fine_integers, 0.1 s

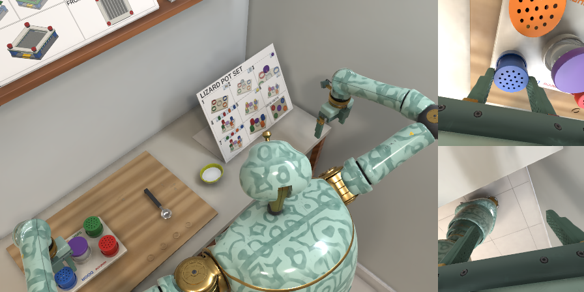R 304 -458 185, -1 1 -100, 0 -100 -1, 110. L 400 515 73, -17 -3 -99, 19 -98 0, 53. Base. Camera -231 405 1199, 52 -37 -77, -58 -81 0
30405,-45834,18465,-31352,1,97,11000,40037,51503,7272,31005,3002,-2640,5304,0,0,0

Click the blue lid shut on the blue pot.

30468,-45789,18498,-31358,2,106,11000,40048,51495,6063,30989,2995,-2664,4308,2,-2,-2
